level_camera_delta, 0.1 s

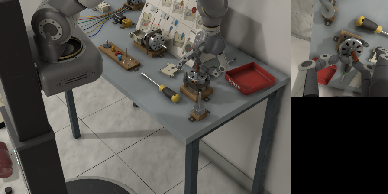R 197 946 1320, 0 100 0, -80 0 60, 3, tips 0 -15 158, 30 112 167, 0 11 160, -30 115 165. Camera 1046, -2 62 78, 100 4 0

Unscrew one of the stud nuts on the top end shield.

R499501501500503500497t500506497i500499501m500492496r500501499
